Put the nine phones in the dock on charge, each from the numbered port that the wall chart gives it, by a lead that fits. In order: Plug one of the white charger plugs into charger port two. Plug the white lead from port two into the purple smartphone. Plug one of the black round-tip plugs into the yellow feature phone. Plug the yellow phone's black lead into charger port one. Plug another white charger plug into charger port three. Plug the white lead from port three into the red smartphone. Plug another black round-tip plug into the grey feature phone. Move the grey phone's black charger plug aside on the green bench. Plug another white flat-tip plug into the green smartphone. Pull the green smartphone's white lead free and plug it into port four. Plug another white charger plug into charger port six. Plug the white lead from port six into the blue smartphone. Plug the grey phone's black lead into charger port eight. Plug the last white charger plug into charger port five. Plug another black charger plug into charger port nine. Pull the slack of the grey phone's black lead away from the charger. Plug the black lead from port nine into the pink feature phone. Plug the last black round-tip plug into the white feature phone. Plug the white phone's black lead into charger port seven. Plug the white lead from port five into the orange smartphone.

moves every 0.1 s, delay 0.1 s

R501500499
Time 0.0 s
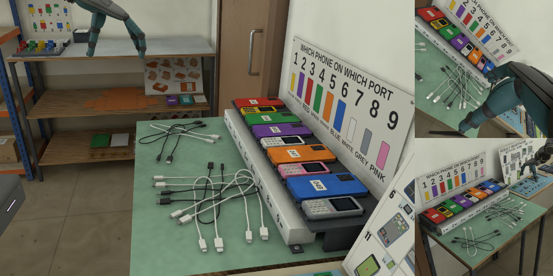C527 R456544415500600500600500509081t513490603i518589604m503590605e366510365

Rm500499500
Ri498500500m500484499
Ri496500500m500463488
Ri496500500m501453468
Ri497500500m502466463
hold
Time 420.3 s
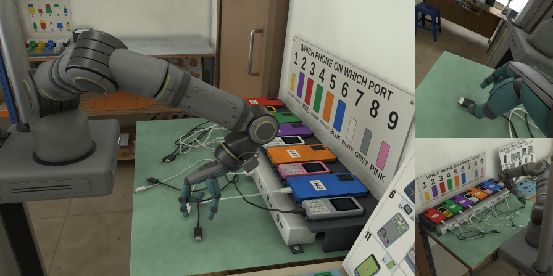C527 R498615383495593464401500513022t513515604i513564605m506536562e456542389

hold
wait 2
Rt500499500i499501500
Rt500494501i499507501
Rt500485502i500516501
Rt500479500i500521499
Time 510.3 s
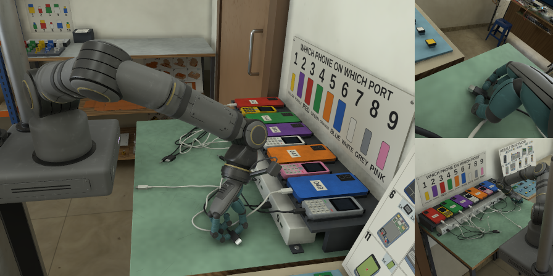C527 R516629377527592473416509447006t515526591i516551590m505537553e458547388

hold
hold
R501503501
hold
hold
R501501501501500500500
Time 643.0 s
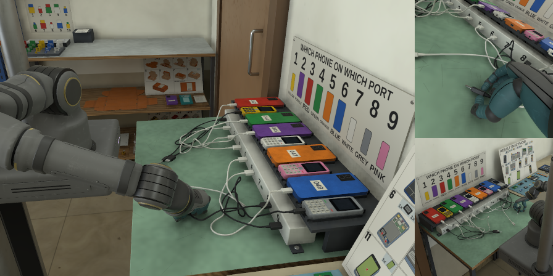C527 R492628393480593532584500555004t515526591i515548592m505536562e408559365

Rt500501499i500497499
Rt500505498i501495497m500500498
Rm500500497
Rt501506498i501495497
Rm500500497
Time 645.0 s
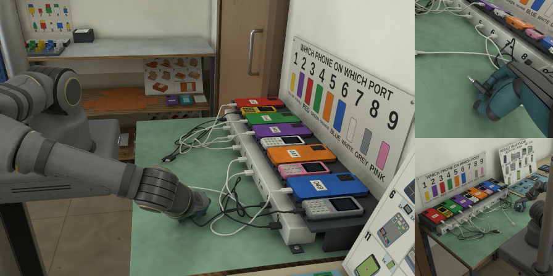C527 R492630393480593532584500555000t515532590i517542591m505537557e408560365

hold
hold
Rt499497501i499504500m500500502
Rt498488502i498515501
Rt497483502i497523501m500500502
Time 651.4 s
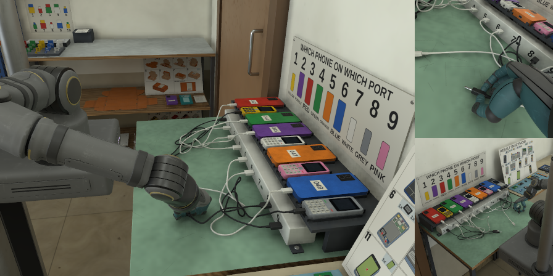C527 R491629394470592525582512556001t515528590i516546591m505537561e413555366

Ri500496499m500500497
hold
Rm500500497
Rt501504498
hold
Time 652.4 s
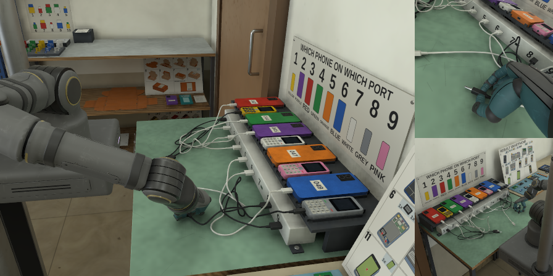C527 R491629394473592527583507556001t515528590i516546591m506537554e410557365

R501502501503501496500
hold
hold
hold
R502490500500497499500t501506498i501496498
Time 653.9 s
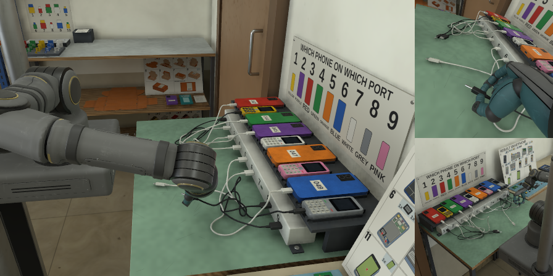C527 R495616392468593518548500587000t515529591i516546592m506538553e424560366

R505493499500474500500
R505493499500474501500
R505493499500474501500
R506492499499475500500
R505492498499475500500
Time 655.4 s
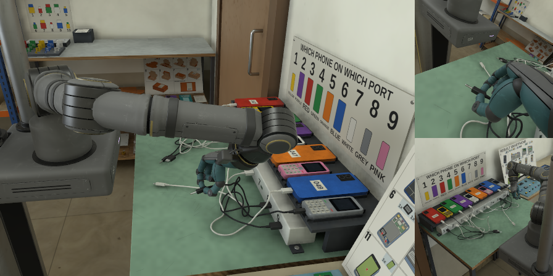C527 R500608389468593480445500584000t515529591i516545592m506538553e455556382

R503498503500475500500e512482518
R503498503500475500500
R503498503500475500500e508487514
R504498503500475500500
R504498503500475500500e506484515
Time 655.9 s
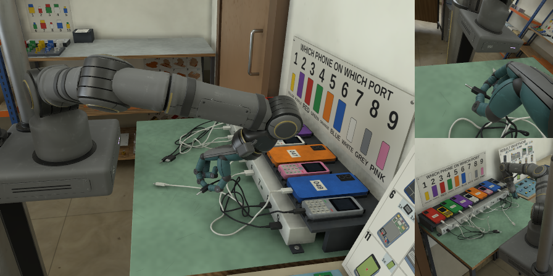C527 R502608390478593470420500559000t515529591i516545592m506538553e459550388

R504498503500474500500e505481517
R503498503500474500500e504477519
R503498503500475500500
R503498502500475500500e500481515
R503498502500475500500e498481515
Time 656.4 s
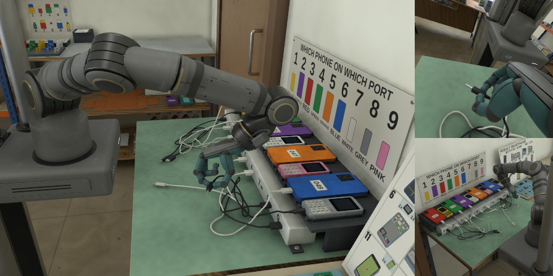C527 R504607391490593464404500527000t515529591i516545592m506538553e461542395

R503498502499475500500
R503498502500475500500
R503498502500475500500
R503497502500475500500
R503498503500475500500
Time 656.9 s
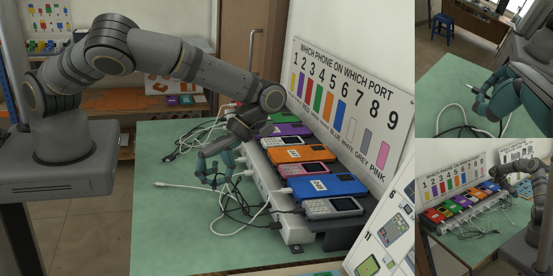C527 R505607392503593463400500492000t515529591i516545592m506538553e459536399

R504498503500474499500
R504499504500474500500
R505500505500475500500
R506501506500475500500
R506501507500475500500
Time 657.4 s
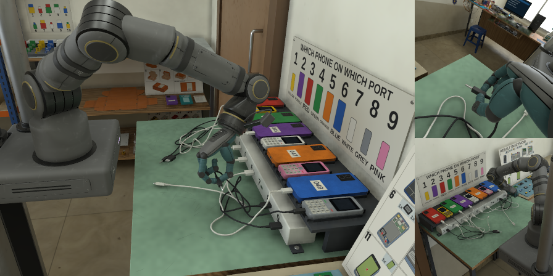C527 R508606393516593466410500457000t515529591i516545592m506538553e456531400

R506501508500475500500
R506501508500475500500
R507501508500475500500
R507501508500474500500e490491499
R507502508500474500500t501514492
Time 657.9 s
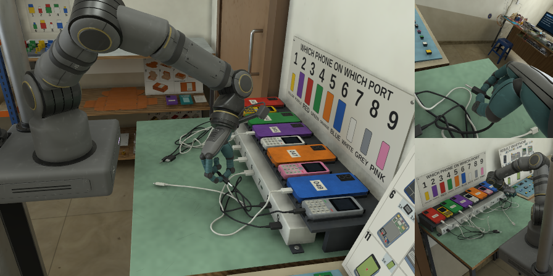C527 R511607397527593474431500428000t515529591i516545592m506538553e452526401

R506502507500475500500
R506502507500475499500
R506501507500475500500
R507501508500475500500
R507501508501475500500
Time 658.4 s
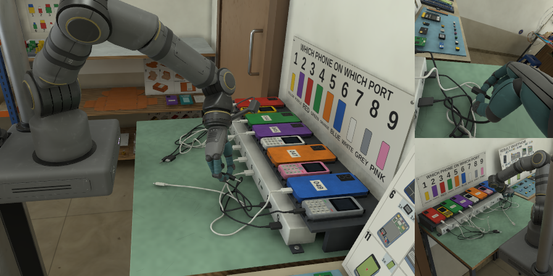C527 R513608400534593485461500408000t515529591i516545592m506538553e448523401

R508502508501475500500
R509503508500475500500e489495496
R515505509500477499500
R522508511500479499500
R527510512501483500500
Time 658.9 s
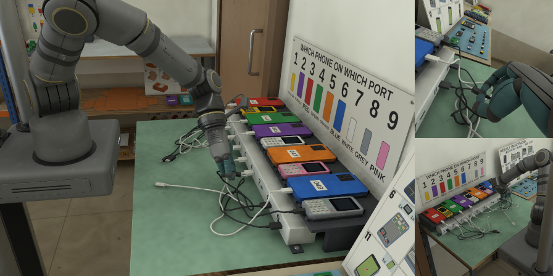C527 R518609404537593498494500400000t515529591i516545592m506538553e445521400

R527510511501487500500
R519507508501492500500
R510504504
hold
hold
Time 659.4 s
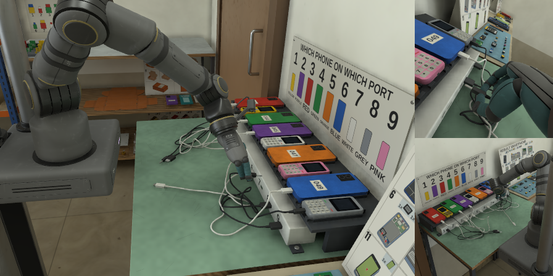C527 R526612408537593504509501400000t515529591i516546592m506538553e449525399

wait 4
R500499499
hold
hold
hold
R506500501500498499500
R512500502500496497500
R517500503500495497500
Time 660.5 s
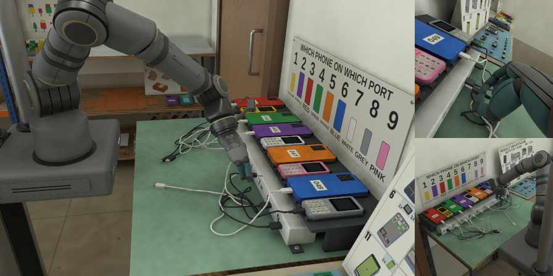C527 R526612408538592505510501400000t515529591i516546592m506538553e449525399

R519500504500494496500
R519500504500494496500
R519500504500494496500
R516500503
R513500502e505507497
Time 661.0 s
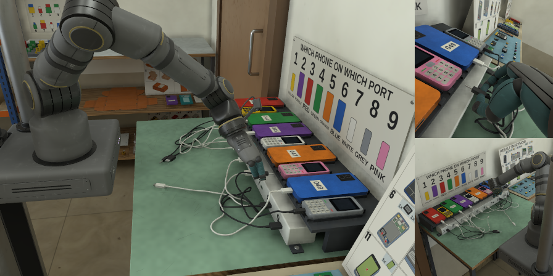C527 R534612410542590508517500402000t515529591i516546592m506538553e452527399

R509499502500499499500
R507499501
hold
R503500500
hold
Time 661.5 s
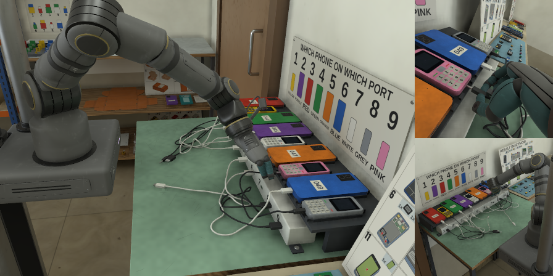C527 R537612410543590508519500402000t515529591i516546592m506538553e453529398

hold
hold
R502500500t501516491i503487492
Rt501516490i503486491
R504500501
R506500501t502516490
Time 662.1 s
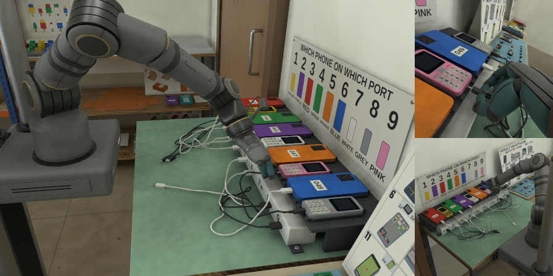C527 R538612410543590508519500402000t514529591i516546592m506538553e453529398

R507500502
R507501503
R507500503
R508500502
R509500502
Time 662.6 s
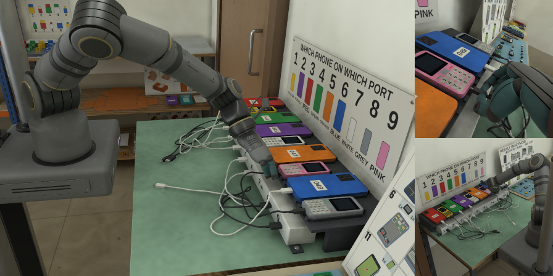C527 R539612411543590508518500402000t513529590i516546592m506538553e455530399

R509500502
hold
R505500502
hold
hold
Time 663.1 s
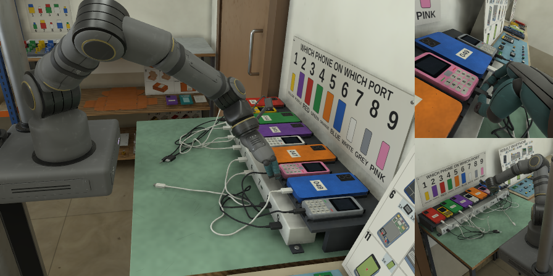C527 R541612411543590508518500402000t512530590i516546592m506538553e456531399

Rt505514492i503486491
Ri503487492
R504500502t505513493i503488492
Rt504512493
R502499501i502488493
R500499501t504512494i502489493
R498499500
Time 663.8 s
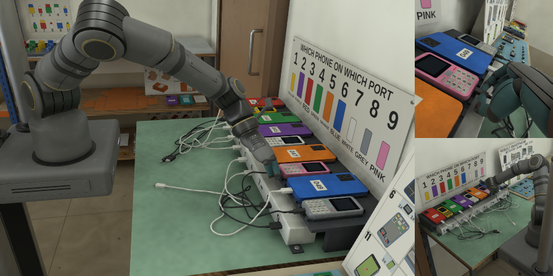C527 R541612411543590508519500402000t513530590i517546592m506538553e455531399

R498500500
R498500500
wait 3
R500500500
R501500500t502509495i500490494
Rt501503499i500497499
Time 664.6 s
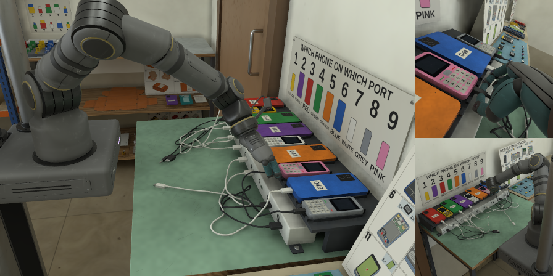C527 R540612411543590508519500402000t515530590i517546593m506538553e455530399

Rt500499500i499500500
Ri499501500
Rt500498500i500502500
Rt500498500i500503500
Rt500495500i500507499m500500501
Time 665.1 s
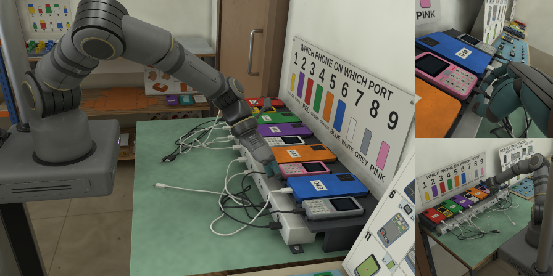C527 R540612411543590508519500402003t515527591i517548593m506538553e455530399

Rt500497500i499506499m500499505
Rt500499500i498503499m500499506
Rt500501500m500499506
Rm500500504
R497500499500500501500m500500503
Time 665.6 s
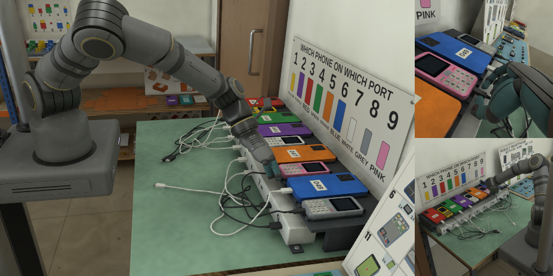C527 R540612411543590508519500402008t515525590i515554592m506536560e455530399

R494500498499500502500
R491501498499500504500
R489502497499500504500t500502500i500497500
R489502497499500504500t500504500i500495500
R491501498499500503500i500495500
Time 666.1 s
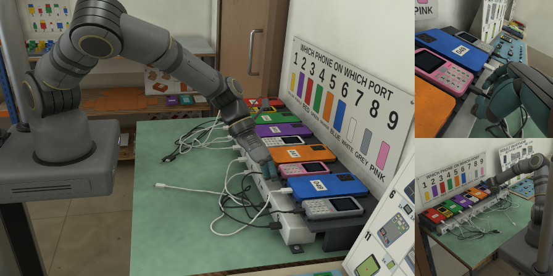C527 R537613410540592507519500402006t515526590i515552592m506536562e454529399

R494500499i500495500
R496500499500501502500t500502500i501495500
Rt500502500i501495500
Rt500503500i501495499
R502500501t500504500i501495499
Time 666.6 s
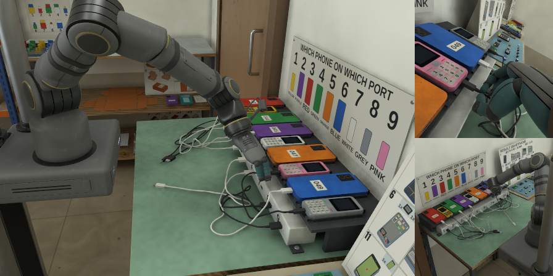C527 R535613410537593507518500402000t515530591i516545592m506536562e453528399

R503499502t500504500i501495499
R505499503t500502499i500499499
R506498503t500505497i500495496
R508499502t501509495i501491494m500500498
R509499501t503512493i503487491m500500497
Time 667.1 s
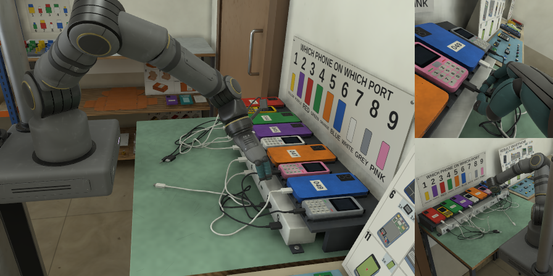C527 R536613410537593507518500402000t514532590i516544592m506536562e454529399

R510499501t503512494
R511499502m500500497
R510500503
Rm500500497
R505501502t506510495
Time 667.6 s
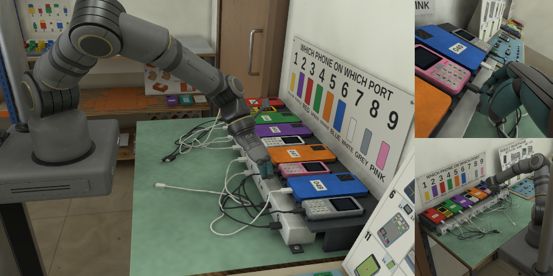C527 R537612410537593506518500402000t510533589i516543591m506536557e455530400

R501500501
R499500501i502489493m500500498
R499500501
R499500501
Rm500501498
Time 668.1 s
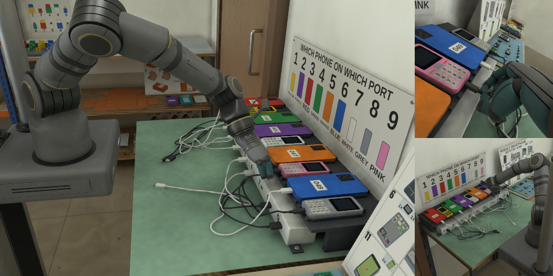C527 R536613410537593507518500402000t511534588i517542591m506536554e454529400

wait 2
Rt504508497i501492494m500500501
Rt504501500i500500498m500499504
Rt503492502i499510500m499501506
R501500501t503489503i498512500m499501506
Rt503490503i498512500m500500505e501502497
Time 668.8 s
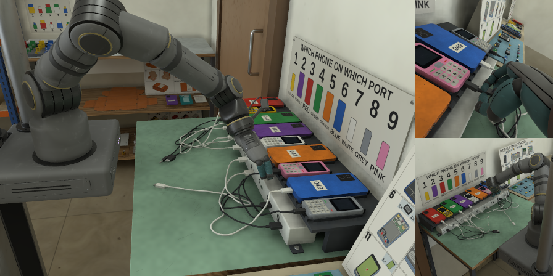C527 R536613410537593507518500402004t514528590i516550591m505538559e454529400

Rt501495500i499506500m500500502
Rt500499499i499502500m500500501
Ri500499500m500499502
Rm500500501
Rm500500501
R496494500500501500500
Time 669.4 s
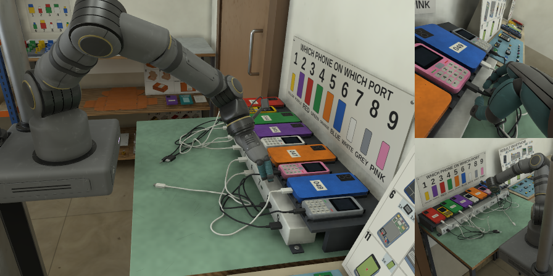C527 R536613410537593507518500402010t514523590i515555591m505537562e454529399

R489483500500503500500
R478473502500508500500
R466468506500514500500
R461472510500520500500
R462479514500523501500
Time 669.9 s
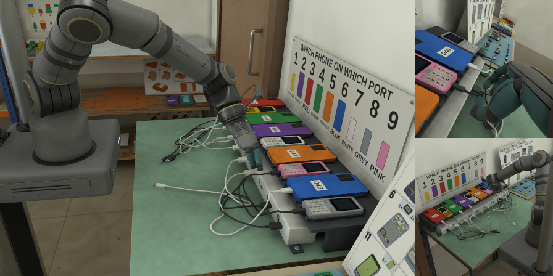C527 R527603412538592502505500400010t514523590i515555591m505537562e447522402

R468489517500524501500
R473496519500525501500e509501511
R476501520500525501500e515506510
R478503520500525501500e517509510
R478503521500525501500e518509511
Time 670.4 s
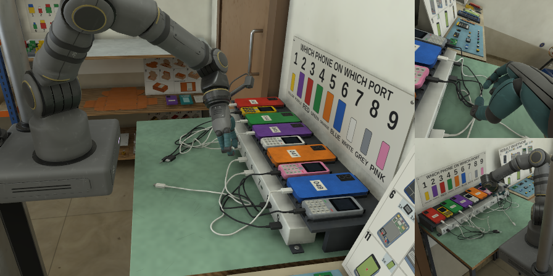C527 R515601419536593489471500404010t514523590i515555591m505537562e450521407

R479503521500525500500
R479503521500525500500
R479504520500525500500
R478504520500525501500
R478504520500525501500
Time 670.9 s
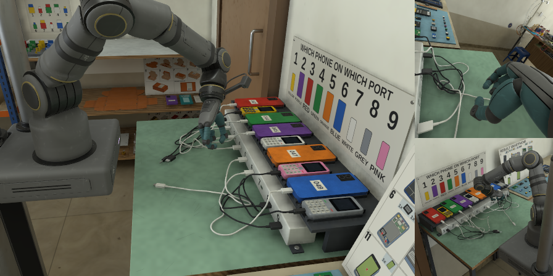C527 R506603427531593478440501420010t514523590i515555591m505537562e456524412

R479503520500525501500
R479503520500525501500
R479503520500524500500
R479504520500524500500
R479504520500524500500
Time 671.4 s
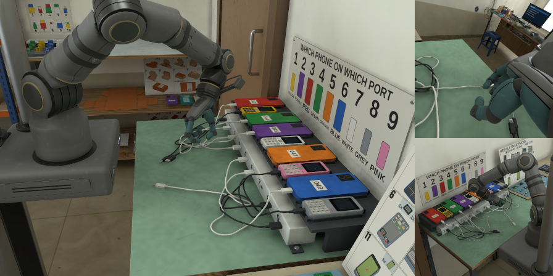C527 R497604435521593469416500445010t514523590i515555591m505537562e460527415

R480505519500525501500e508509502
R480508520500525501500
R480511521500525501500
R480513522500525500500
R480515523501525500500
